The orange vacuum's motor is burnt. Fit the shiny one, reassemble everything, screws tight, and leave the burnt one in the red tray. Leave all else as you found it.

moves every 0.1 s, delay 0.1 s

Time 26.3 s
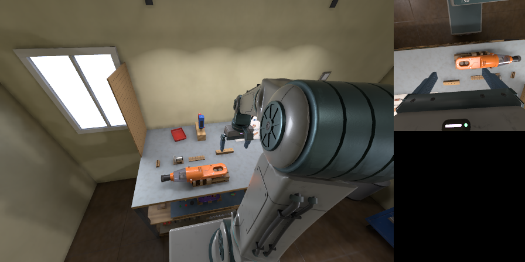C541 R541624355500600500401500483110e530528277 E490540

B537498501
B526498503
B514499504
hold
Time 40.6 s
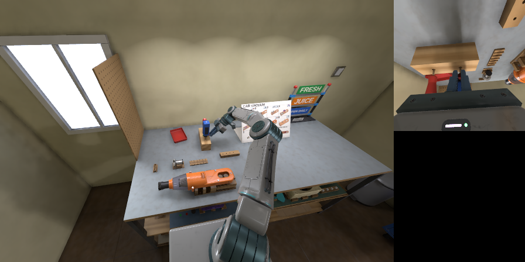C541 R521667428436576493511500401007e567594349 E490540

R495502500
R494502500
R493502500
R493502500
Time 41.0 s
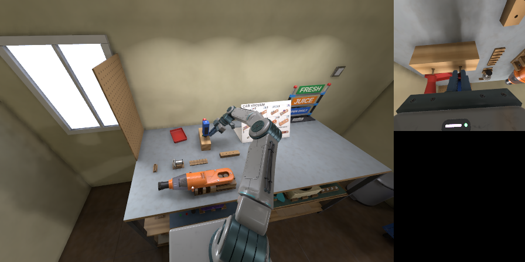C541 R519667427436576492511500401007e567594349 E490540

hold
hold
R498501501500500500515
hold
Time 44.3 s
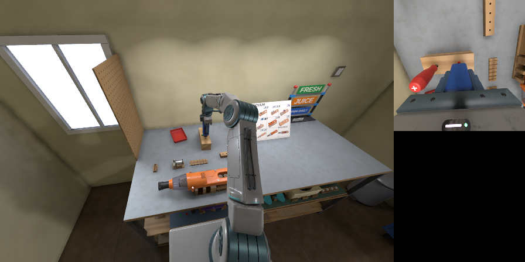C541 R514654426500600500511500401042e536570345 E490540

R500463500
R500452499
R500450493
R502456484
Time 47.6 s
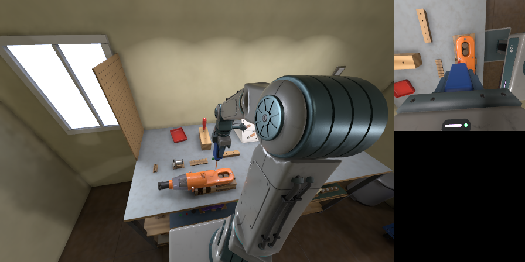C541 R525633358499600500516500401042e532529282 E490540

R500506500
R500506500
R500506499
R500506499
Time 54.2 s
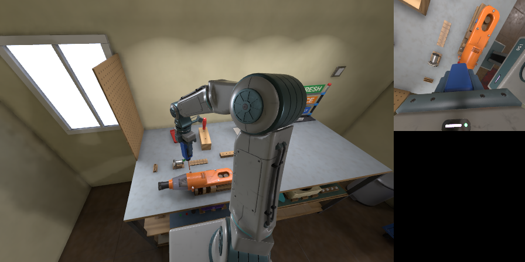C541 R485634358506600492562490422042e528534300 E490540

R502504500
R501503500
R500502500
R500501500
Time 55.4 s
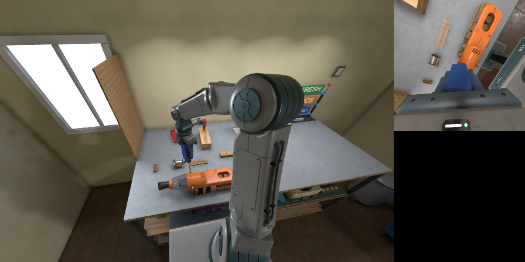C541 R485637358506600492562490422042e528535301 E490540

hold
R500499500
R500499500
hold
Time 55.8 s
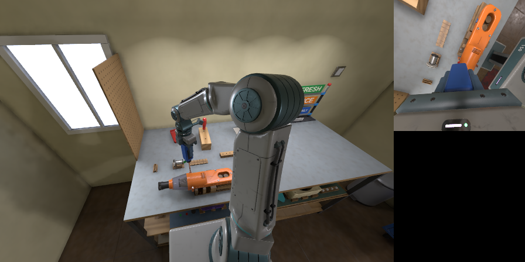C541 R485636358506600492562490422042e528535301 E490540

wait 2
R501500499
R502501498
R503501496
R503501495
R503501495
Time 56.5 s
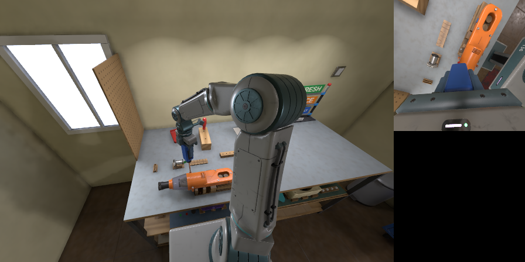C541 R486637357505600494562492422042e528534299 E490540

R503502495
R504502495
hold
R504503496
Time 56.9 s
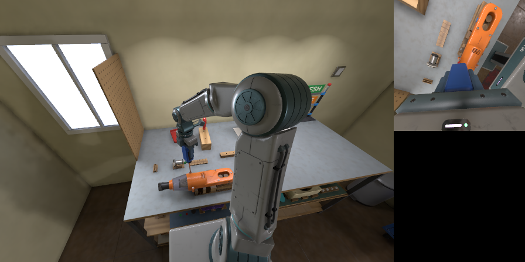C541 R486637357504600495562494422042e528533297 E490540

R504503495
R504503494
R504502494
R504502493
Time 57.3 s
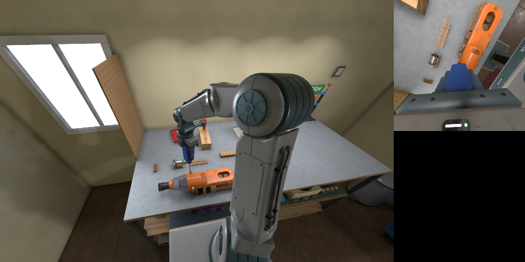C541 R487637356504600496562495422042e528533296 E490540

hold
hold
hold
hold
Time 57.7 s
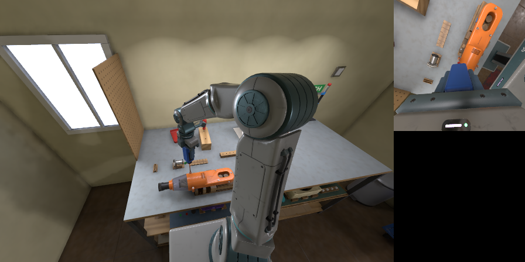C541 R487637356504600497562495422042e528533295 E490540

R504503494
R506503493
R506504492
hold
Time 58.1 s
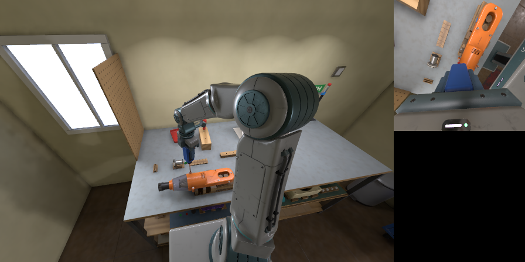C541 R488637356503600498562497422042e528532294 E490540

R505504493
hold
hold
R505504493
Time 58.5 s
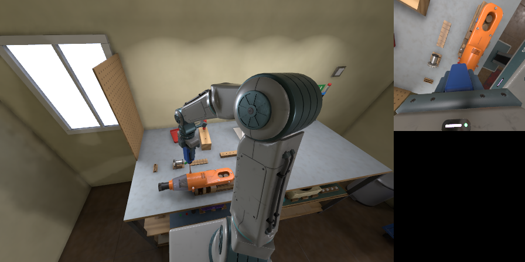C541 R488636356502600498562497422042e528532294 E490540

hold
hold
hold
R504504494
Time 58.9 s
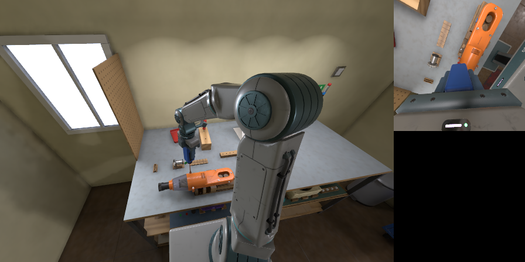C541 R488636356502600498562497422042e528532293 E490540

hold
hold
hold
hold
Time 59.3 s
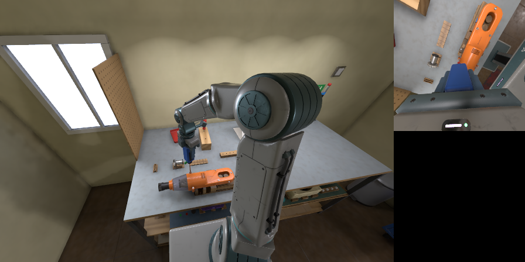C541 R488636356503600498562497422042e528532294 E490540

R505504493
R506504492
hold
hold
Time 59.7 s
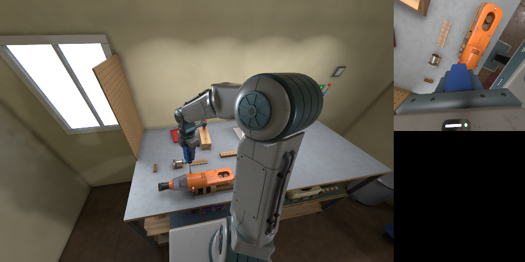C541 R488636356502600498562497422042e528532293 E490540

hold
hold
hold
hold
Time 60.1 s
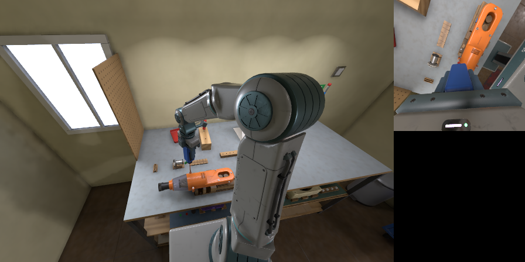C541 R488636356502600498562497422042e528532293 E490540

R505504493
hold
hold
hold
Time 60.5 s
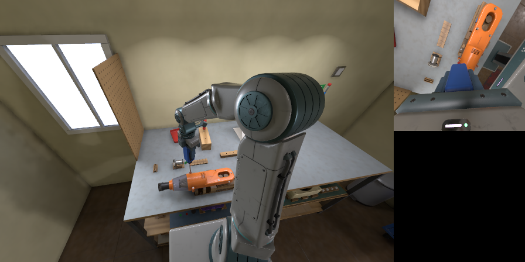C541 R488636356502600498562497422042e528532293 E490540

hold
hold
hold
hold
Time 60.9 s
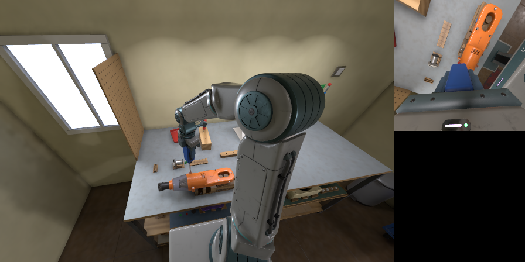C541 R488636356502600499562497422042e528532293 E490540

hold
R505504493
hold
hold
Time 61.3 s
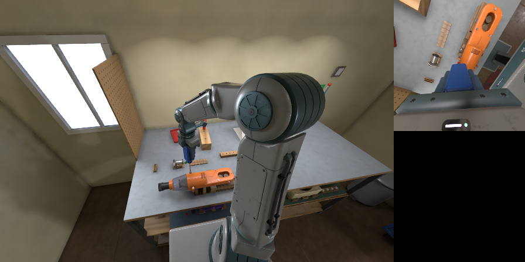C541 R488635356502600498562497422042e528532293 E490540

hold
hold
hold
hold
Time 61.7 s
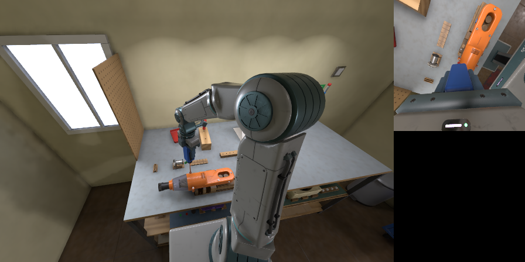C541 R488635356502600498562497422042e528532293 E490540

hold
hold
hold
hold
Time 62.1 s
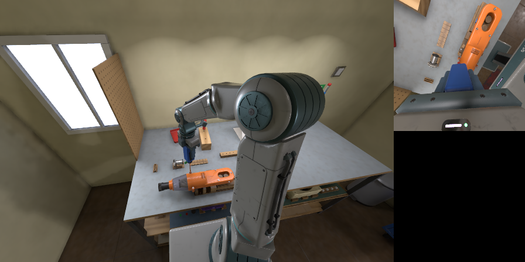C541 R488635356502600498562497422042e528532293 E490540

R505504493
hold
hold
hold
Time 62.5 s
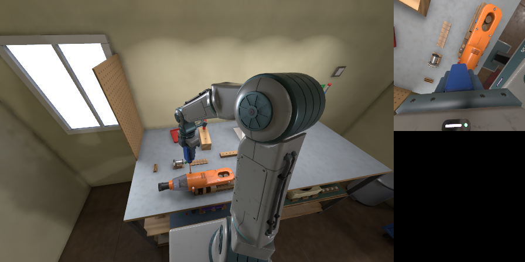C541 R488635356502600498562497422042e528532292 E490540

hold
hold
hold
R503504495
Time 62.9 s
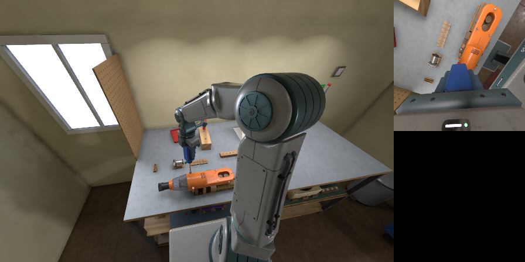C541 R488635356502600498562497422042e528532292 E490540

R501504498493501496500
R499503500494505496500
R498502501495509496500
R497501502496507497500
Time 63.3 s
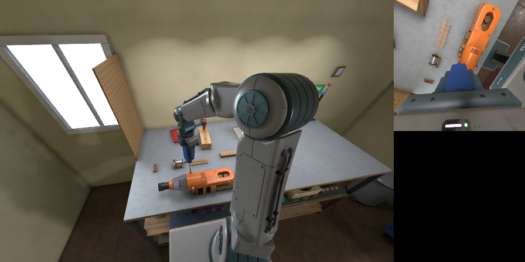C541 R487635357505600495558493419042e528533297 E490540

R497500503497503499500
R498495502
R498489501
R498483501
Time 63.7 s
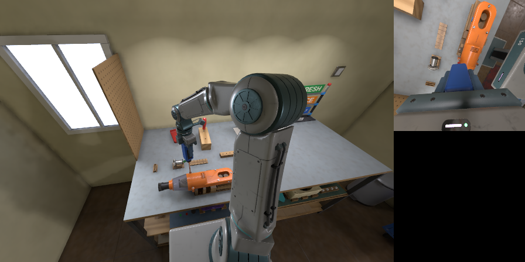C541 R486634358506599492554490416042e527534298 E490540

R498479501500501500500
R499478495501506500500
R500480486503512500500
R502488474505520501500
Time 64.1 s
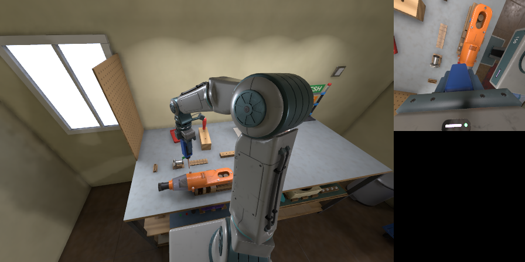C541 R485625355505600493546492412042e527531291 E490540

R503496466507527501500
R504499460507531501500
R504499457507533501500
R505499459507532501500
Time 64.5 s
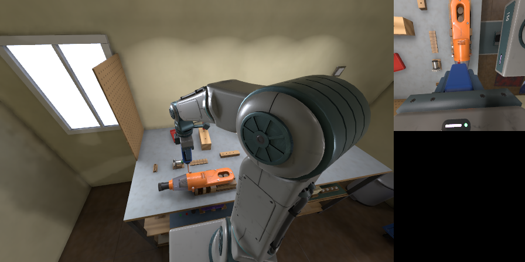C541 R487624342503600501510501400042e523528267 E490540

R505501463507529501500
R504508473505522501500
R503517483503514501500
R502520494501507501500
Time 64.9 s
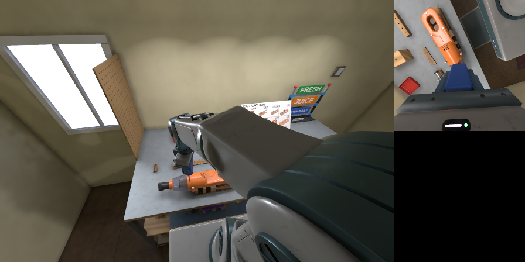C541 R489628327503600509470510405042e521530251 E490540

R501516499
R500508501
R500502500
hold
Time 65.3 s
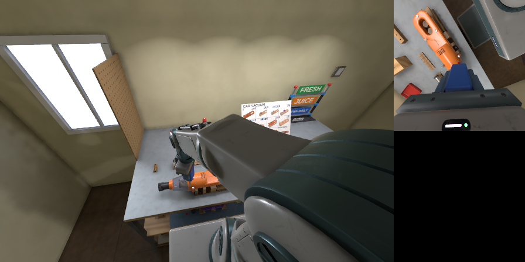C541 R489633327503600509468510406042e521529253 E490540

R500499500
hold
hold
hold
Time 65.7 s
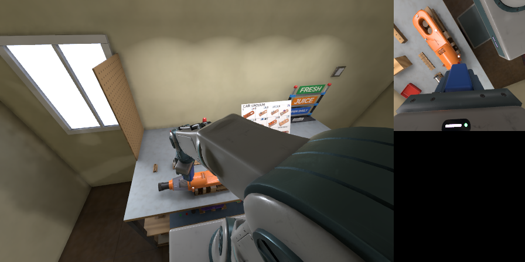C541 R489633327503600509468510406042e521529253 E490540

hold
R502500500
R504502499
R505502499
R505502499
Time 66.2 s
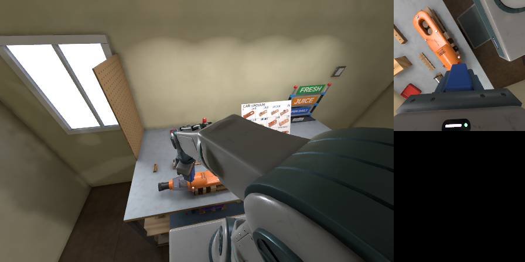C541 R490634327503600509468510406042e521529253 E490540

R505502500
R505502500
R504502500
R502502500
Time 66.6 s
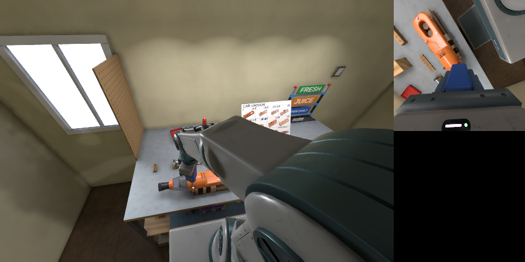C541 R492635327503600509468510406042e521529253 E490540

R501502500
R500501500
R500501500
hold
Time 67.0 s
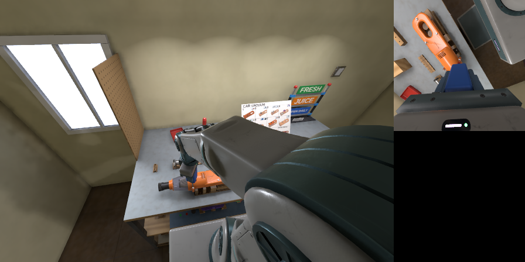C541 R492636327503600509468510406042e521529254 E490540

R500499500
hold
hold
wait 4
R500500501
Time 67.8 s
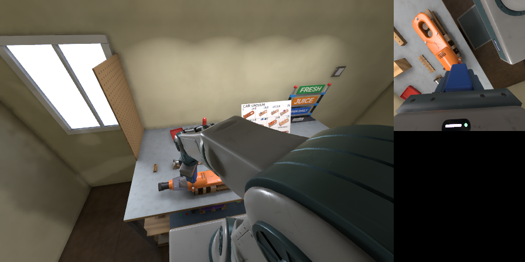C541 R492636327503600509468510406042e521529254 E490540

R501500503
R501501504
R501501505
R502501505
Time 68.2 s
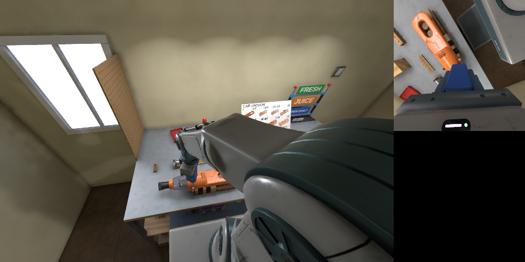C541 R492636328502600508468508405042e521529256 E490540

R502502505
R502502505
hold
R502502504
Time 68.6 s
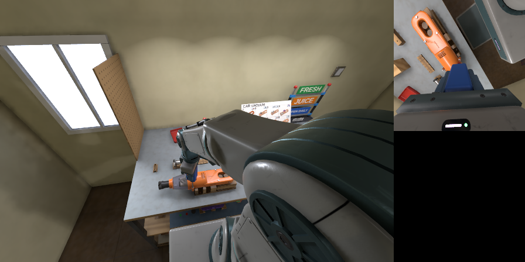C541 R492637329501600506468506405042e522529258 E490540

R502501505
hold
R503502506
R503502507
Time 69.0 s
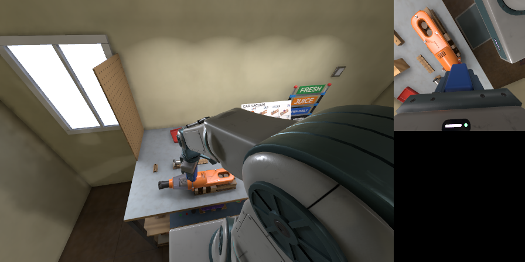C540 R493637329501600505468505405042e522529260 E490540

R503502507
hold
hold
hold
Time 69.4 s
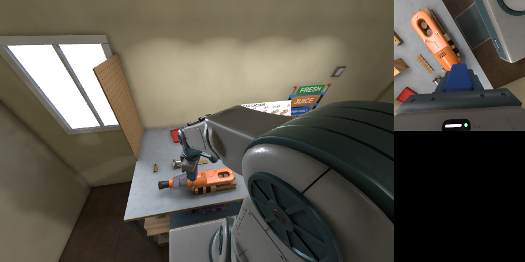C540 R493636330501600504468504405042e522528261 E490540

hold
R502502506
R502502507
hold
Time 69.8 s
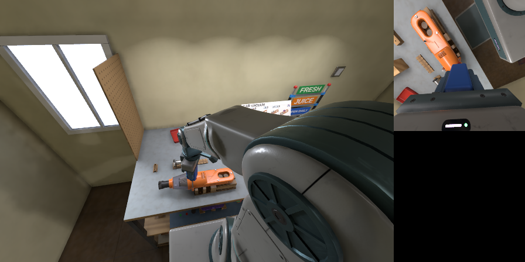C540 R493636330501600504468504405042e522528261 E490540

hold
hold
R503502506
hold
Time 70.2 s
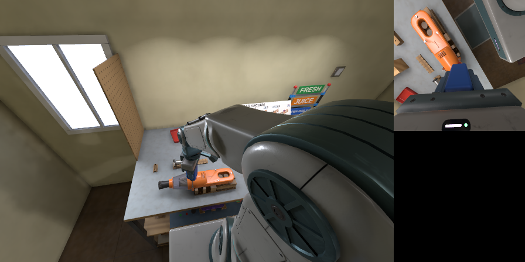C540 R493636330501600504468504405042e522528261 E490540

hold
R502502506507501497500
hold
hold
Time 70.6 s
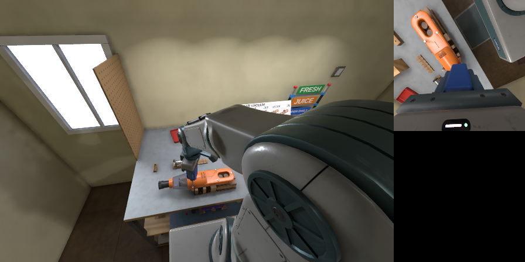C540 R492636330501600503468504405042e522528261 E490540

hold
hold
hold
R503502506
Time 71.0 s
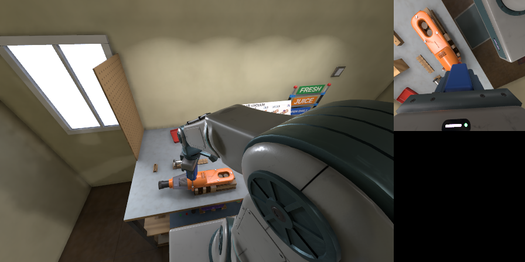C540 R492635330501600504468504405042e522528261 E490540

hold
hold
hold
R502502506
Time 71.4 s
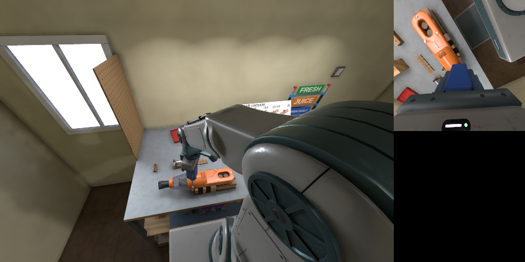C540 R492635330501600504468504405042e522528261 E490540

hold
hold
hold
R503502506
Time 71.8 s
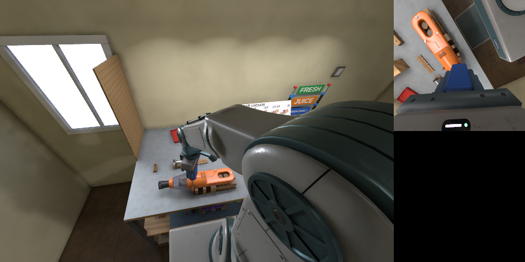C540 R492635330501600504468504405042e522528261 E490540

hold
hold
R502502505
hold
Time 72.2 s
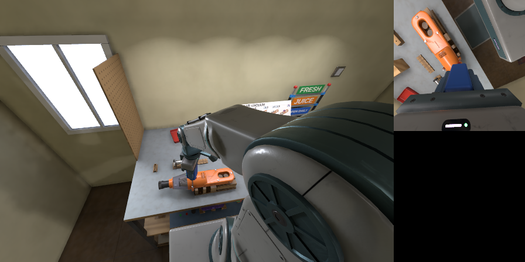C540 R492635330501600504468504405042e522528261 E490540

hold
hold
hold
hold
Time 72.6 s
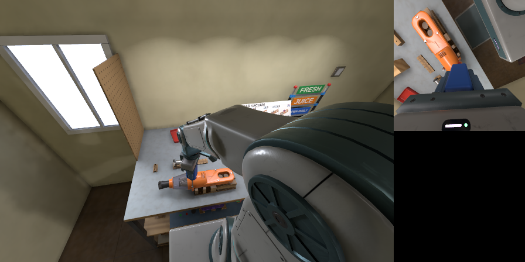C540 R492635330501600504468504405042e522528260 E490540

hold
hold
hold
hold
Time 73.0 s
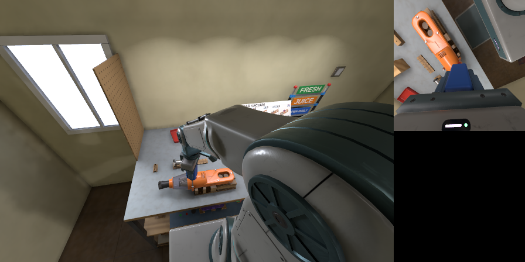C540 R492635330501600504468504405042e522528260 E490540

hold
hold
hold
hold
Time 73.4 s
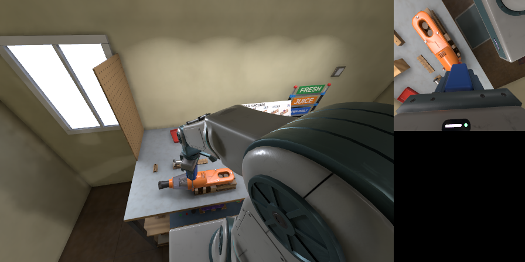C540 R492635330501600504468504405042e522528260 E490540

hold
R502501503
R502501500506501498500
R501500497506506498500
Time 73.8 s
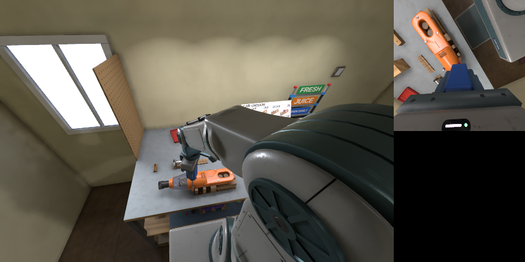C541 R492635329501600506466506406042e522529259 E490540

R500500495505510499500
R500499495504507499500
R500497496502503499500
R500493496
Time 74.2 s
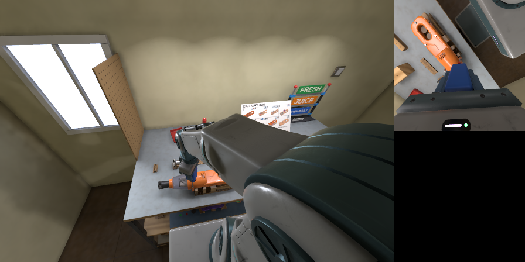C541 R492634327502600510458510410042e521529253 E490540

R500489497
R500484498
R502482500500498500500
R511484503499494500500
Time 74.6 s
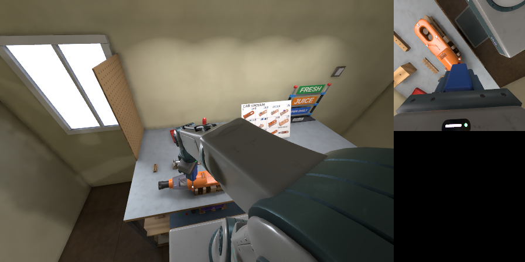C541 R493628327503600509461510409042e521530248 E490540

R521489508498489500500
R532495515497483500500
R541500519496479499500
R546503521496476499500
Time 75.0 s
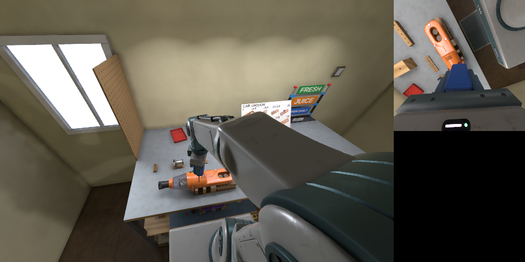C541 R505626332501600506482506402042e523529251 E490540

R547504521496475499500
R543504519496478499500
R535506516497483499500
R521509509498489500500
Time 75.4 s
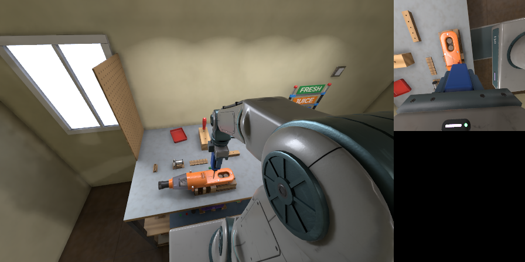C541 R523629340501600501514501401042e526528262 E490540

R509511504499495500500
R503507501
hold
R500499500
